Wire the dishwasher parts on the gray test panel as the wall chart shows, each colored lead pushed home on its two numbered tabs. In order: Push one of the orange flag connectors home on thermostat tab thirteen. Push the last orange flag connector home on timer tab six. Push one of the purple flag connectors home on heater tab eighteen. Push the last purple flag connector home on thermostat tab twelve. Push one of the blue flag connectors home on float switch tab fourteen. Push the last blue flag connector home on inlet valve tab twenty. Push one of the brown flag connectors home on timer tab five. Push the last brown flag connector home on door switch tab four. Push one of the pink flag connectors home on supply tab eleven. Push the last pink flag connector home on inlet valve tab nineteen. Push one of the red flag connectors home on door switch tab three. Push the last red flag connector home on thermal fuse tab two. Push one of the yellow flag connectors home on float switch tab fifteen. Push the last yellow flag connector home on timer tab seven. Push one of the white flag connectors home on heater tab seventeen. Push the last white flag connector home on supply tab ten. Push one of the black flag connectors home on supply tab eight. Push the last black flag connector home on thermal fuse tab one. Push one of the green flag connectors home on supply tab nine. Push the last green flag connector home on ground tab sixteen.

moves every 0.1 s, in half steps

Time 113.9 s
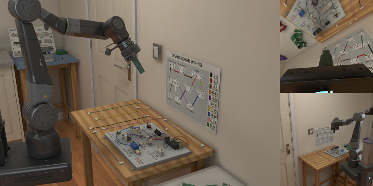C520 R501600599551586494512500599000e392525564

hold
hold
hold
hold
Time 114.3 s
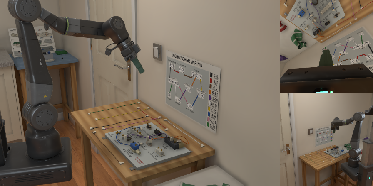C520 R501600599551586494512500599000e392525564

hold
R498498500500500500526
hold
hold
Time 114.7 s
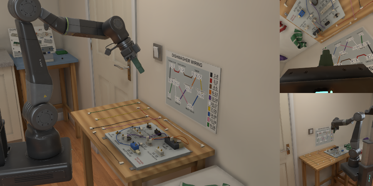C520 R501599599551586494512500599000e392525564

R500500498
hold
hold
R494504505500496504500
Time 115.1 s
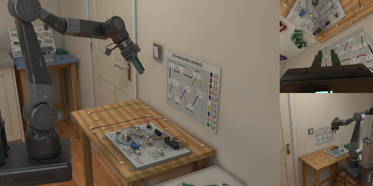C520 R501600599551586494512500599026e392525564

R485514511503490514500
R476526518502480524500
R468538523501470532500
R468550527501462534500
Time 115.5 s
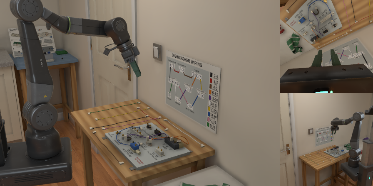C520 R497604602540591500501500600026e394525566

R476558524499452532500
R484564520497442528500
R487566517494438525500
R489568515492436523500
